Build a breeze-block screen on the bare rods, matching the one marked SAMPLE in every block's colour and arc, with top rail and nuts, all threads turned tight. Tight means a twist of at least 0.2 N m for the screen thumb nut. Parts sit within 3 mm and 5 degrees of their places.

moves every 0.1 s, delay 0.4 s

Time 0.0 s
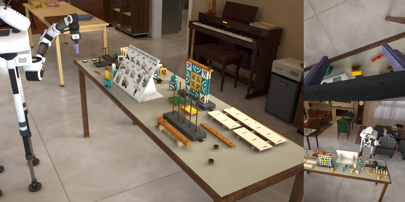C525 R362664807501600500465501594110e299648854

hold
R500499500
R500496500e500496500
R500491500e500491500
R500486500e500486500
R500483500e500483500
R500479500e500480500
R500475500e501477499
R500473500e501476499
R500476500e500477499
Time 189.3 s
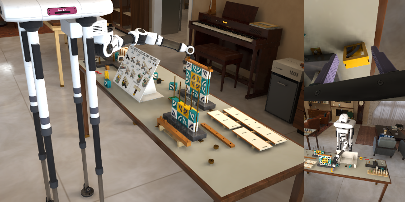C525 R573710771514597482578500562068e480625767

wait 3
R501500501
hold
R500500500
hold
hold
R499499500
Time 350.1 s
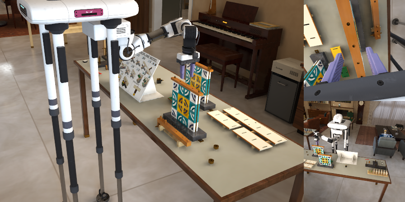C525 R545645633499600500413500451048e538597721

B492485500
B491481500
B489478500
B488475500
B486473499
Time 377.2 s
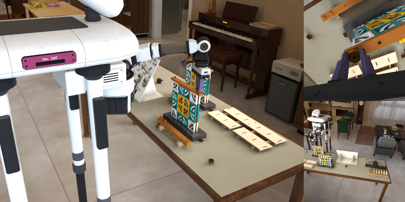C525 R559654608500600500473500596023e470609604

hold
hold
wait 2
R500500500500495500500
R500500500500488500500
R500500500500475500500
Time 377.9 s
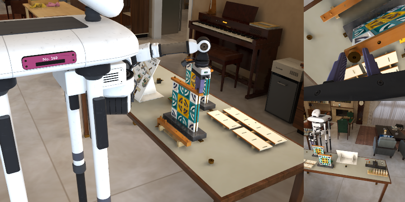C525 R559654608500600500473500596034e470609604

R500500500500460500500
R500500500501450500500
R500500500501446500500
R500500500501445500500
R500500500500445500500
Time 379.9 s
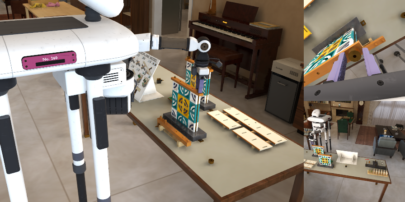C525 R559654608499600500541500409034e469593600

R500500500501445500500e499503501
R500501500501445499500
R500500500501445500500e500502501
R500500500500445500500e500505502
R501500500500446500500
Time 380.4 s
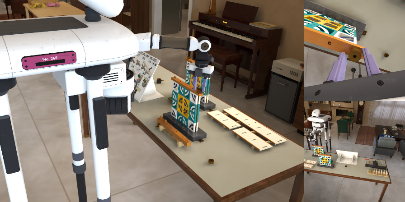C525 R558654608500600500596500472034e469594601

R500500500501446500500e500492497
R500499499501445500500e500501500
R500500500501456500500
R500500501500477500500
hold
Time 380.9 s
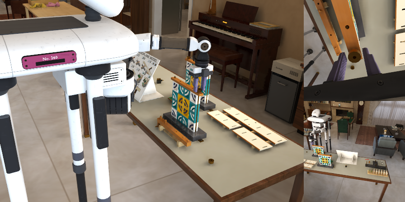C525 R559654608500600500579500562034e469592600

hold
R500500500500500500466
hold
hold
hold
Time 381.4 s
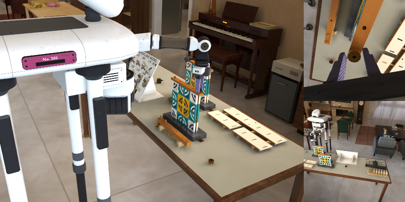C525 R559653608500600500548500588034e469593600

hold
hold
R500500500500512500500
R500501500500533500500e499511504
R500501500499549500500
R500501500499555500500
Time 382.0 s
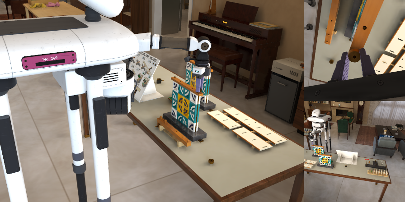C525 R559653608499600500548500588023e469593600

R500501500499556500500
R500501499499557500500
R499501499499557501500
R499501499499556501500
R499501499499556501500
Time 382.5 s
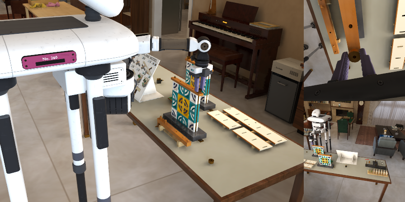C525 R559653608500600500592500538023e469598602

R499501499499556501500
R499501499499557502500
R498501499499557502500
R498501499499556502500
R498501500499556501500
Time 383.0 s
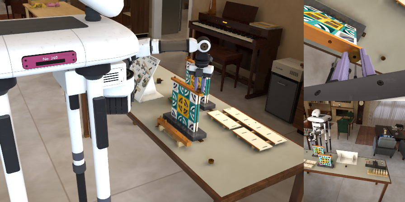C525 R559653608501600501583500444023e469603603

R498501500499556501500
R498501500499556501500
R498501500499556502500
R498501500499557502500
R498501500499556501500e500495499
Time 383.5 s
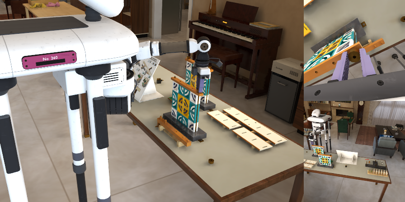C525 R559653608501600501500501400023e470607604

R498501501499556501500
R498501501499556501500
R498501501499556502500
R499501501499556502500
R499501501499556501500e501499500
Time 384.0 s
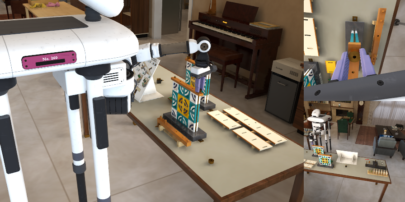C525 R559653608501600501417501444023e470607604

R499500501499556501500e499492499
R499500501500556501500
R499500501500557501500
R500500501499557501500
R500500501499545501500
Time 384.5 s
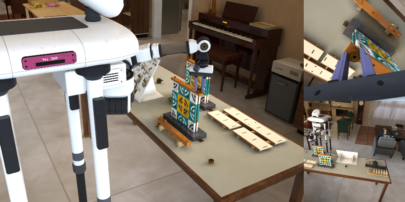C525 R559653608500600500412500547023e470608604

R500500501500523500500
hold
hold
R500500500500500500511
hold
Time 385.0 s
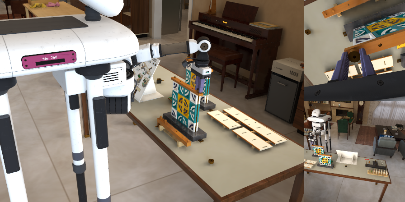C525 R559653608500600500471500596023e471610605

hold
hold
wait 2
R500500500500499500500
R500500500500492500500
R500500500500483500500
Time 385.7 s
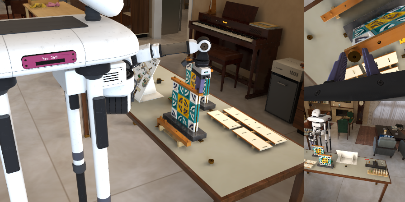C525 R559653608500600500472500596034e471610605

R500500500501467500500
R500500500501454500500
R500500500501447500500
R500500500501446500500
R500500500501445500500
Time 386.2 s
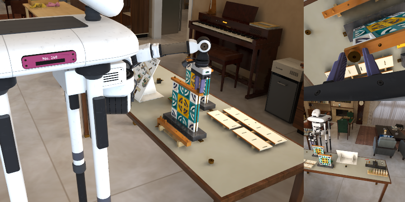C525 R559654608499600500450500587034e470609604

R500500500501445499500
R500499501501445499500
R500499500500446500500
R500500500500446500500
R501500500501445499500
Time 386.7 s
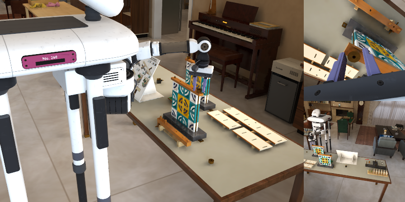C525 R559654608500600500400500502034e470605604

R500500500501445499500
R500500500501445500500
R500500500500445500500
R500499500501445500500
R500499500501446499500
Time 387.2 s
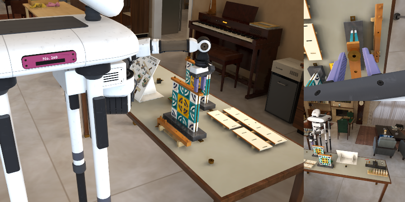C525 R559654608500600500441500419034e469600603

R500499500501446499500
R500500500500445499500
R500500500500445500500e501498499
R500500500500445500500
R500501500501446500500e501498499
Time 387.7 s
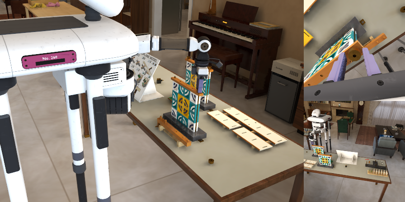C525 R559653608500600500522500403034e469595601

R500500500501446500500e500503501
R500500500501445500500e500506502
R500500500500445500500
R500500500501445500500e500498499
R500500500501445500500e500501500
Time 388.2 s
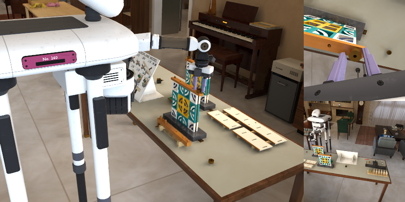C525 R559653608500600500596500471034e469594601

R500500500501445500500
R501499500500446499500
R500499500500449499500
R500500500500467500500
R500500500500486500500
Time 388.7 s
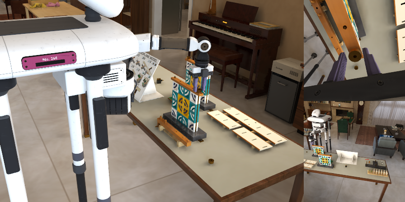C525 R559653608499600500579500562034e469593600

hold
R500500500500500500466
R500500500
hold
hold
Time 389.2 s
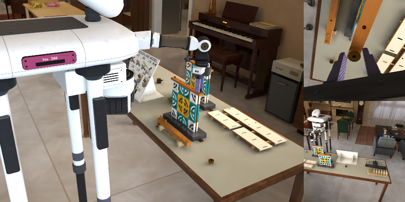C525 R559653608500600500549500587034e469590599

hold
hold
R500500500500504500500
R500500500500522500500
R500500500500542500500e499513505
R500500500500553500500
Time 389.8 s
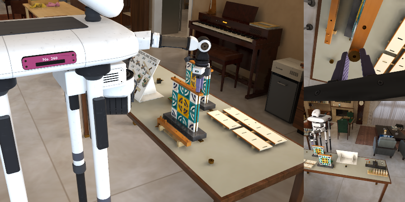C525 R559654608500600500549500587023e469590599

R500500500500556500500
R499500500499556501500
R499500500499556501500
R499500500499556501500
R499500500499557501500
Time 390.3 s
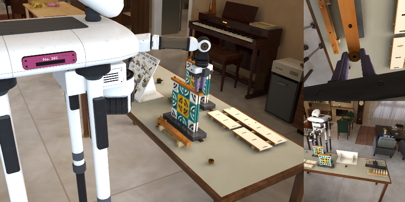C525 R559653608500600500593500537023e469595601

R499500500499557501500
R499500500499556501500
R499500500499556501500
R499500500499556501500
R499500500499556501500
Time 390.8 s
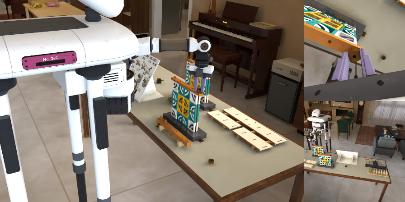C525 R559653608500600500582500443023e469600603

R499501500499556501500
R498501500499556501500
R498501500499556501500
R498501500499557501500
R499501500498557501500
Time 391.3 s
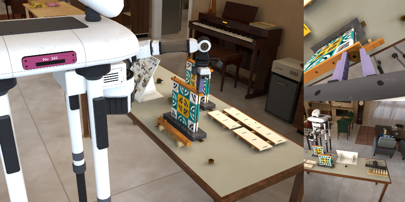C525 R559653608500600500499500400023e470605604

R499501500498556501500
R499500500499556501500e501500500
R499500501499556501500e500494499
R499500501499556501500
R499500501499556501500
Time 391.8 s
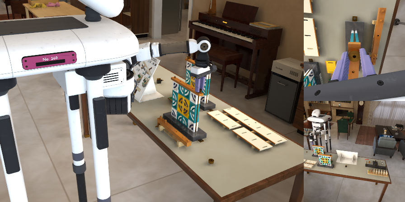C525 R559653608501600500416501445023e470609604

R499500500500556501500
R499500500500556501500
R499500500500557501500
R499500500499557501500
R499500500499553501500
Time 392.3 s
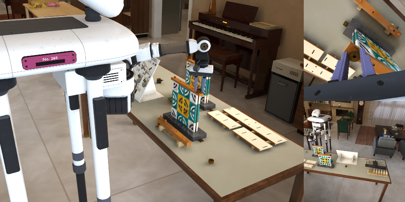C525 R559653608500600500412500548023e470609604

R499500500499534501500
R499500500500514500500
hold
hold
R499500500500500500511
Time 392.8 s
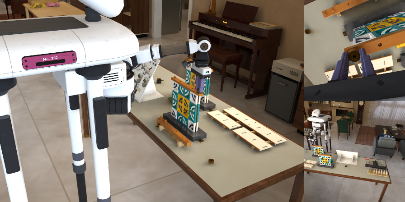C525 R559653608500600500471500596023e471612605

hold
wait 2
R500500500
hold
R501500500500498500500
R500500500500492500500
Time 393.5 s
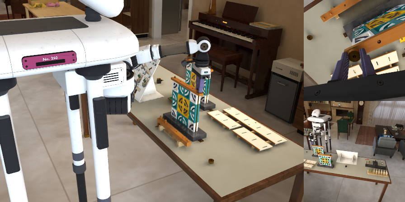C525 R558653608500600500474500596034e470612605

R500500500500483500500
R500500500500467500500e498486498
R500499500501454500500e496476496
R500499500501447500500
R500499500501445500500
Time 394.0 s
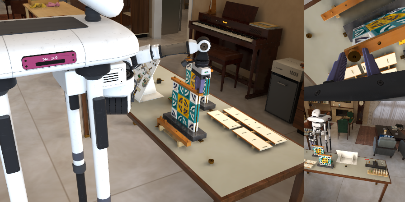C525 R559654608500600500458500591034e471611605

R500500500500445500500
R500500500500445500500
R500500500501445499500
R500500500501445499500
R500500500501446500500
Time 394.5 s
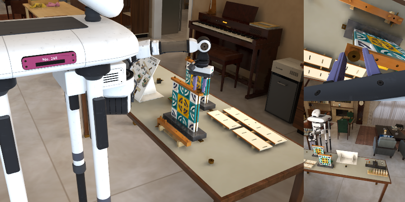C525 R559653608499600500405499530034e470603603

R500500500500446500500e500496499
R501500500500445500500
R500500500501445499500
R500499500501445500500
R500499500501445500500
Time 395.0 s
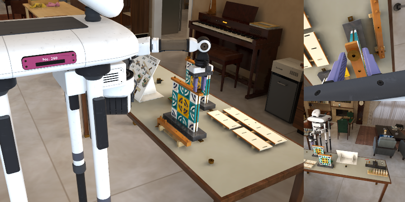C525 R559653608499600500420500440034e469599602

R501500500500445500500
R500500500501445499500e499491497
R500500500501445499500e499497499
R499500500501446500500
R500500500500446500500e500505502
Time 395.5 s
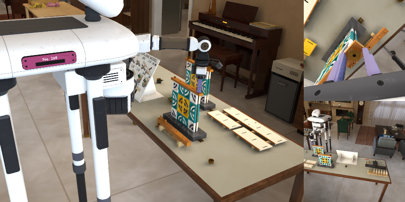C525 R559653608499600500504500400034e470594601

R500500500501445500500e500505502
R500500500501445500500
R500500500501445500500e500501500
R500500500500445499500e499503501
R500501500500445499500
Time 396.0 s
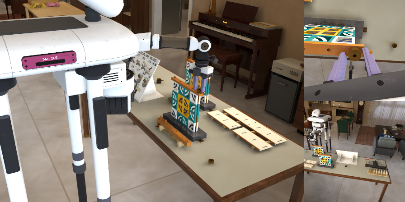C525 R559653608500600500584500445034e469594601

R500500501501446500500e500499500
R500499500501446500500e501503501
R500500500500445500500
R500500500500448500500
R500499500500466500500
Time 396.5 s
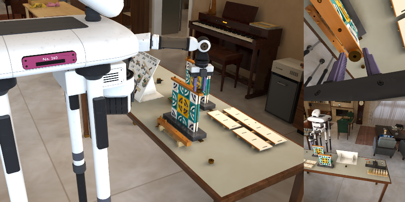C525 R559653608500600500589500545034e469593600

hold
R500500500500498500500
R500501500500500500466
hold
hold
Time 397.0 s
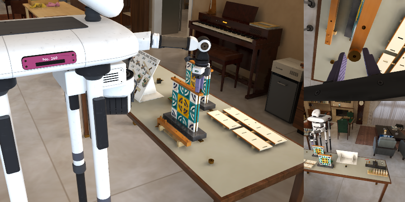C525 R559653608500600500549500587034e469591600

hold
hold
hold
R500500500500504500500
R500500500500522500500
R500500500500543500500
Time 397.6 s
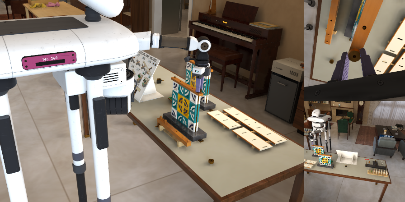C525 R559653608500600500549500587023e469591600

R500500500500555500500e500516506
R500500500499557501500
R500500500499557501500
R500500499499557501500
R499500499499558500500
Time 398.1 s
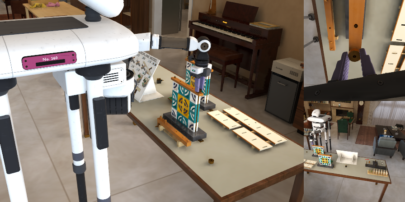C525 R559653608500600500589500545023e469595601

R499500499499558501500
R499500499499558501500
R499500499499557501500
R499500499499557501500
R498500499499557501500
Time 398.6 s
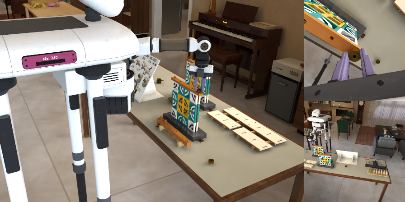C525 R559653608500600500591500458023e469601603

R498500500499558501500
R498500500499558501500
R498500500499557501500
R498500500499557501500
R498500500499557502500
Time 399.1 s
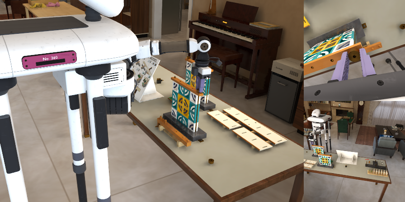C525 R559653608501600501514501401023e470605604

R498500500499554502500
R498500501499536501500
hold
hold
hold
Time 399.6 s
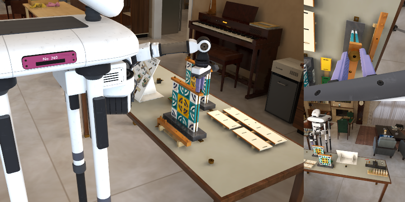C525 R559653608500600501425501434023e470609604

R498500501500518501500e501494499
R498500501499536501500e499490498
R498500501499546501500
R499500501500544501500
R499500501500530501500
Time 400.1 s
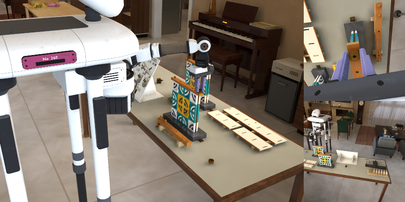C525 R559653608501600500413501451023e470609604

hold
hold
R499500501500501500500
hold
R499500501500511500500
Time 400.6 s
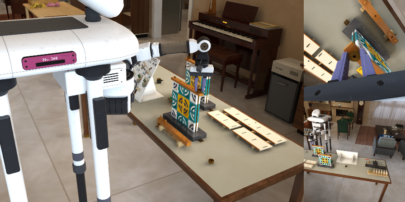C525 R559653608500600500400500506023e470608604

R499500501500528500500
R499500501500532500500
R499500500500520501500
R499500500500507501500
hold
hold
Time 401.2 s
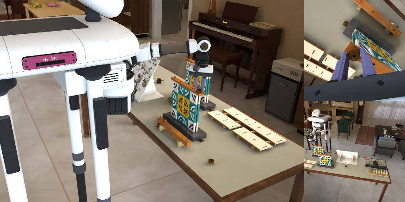C525 R559653608501600500406501533025e470609604

R499500500500501500517
hold
hold
hold
hold
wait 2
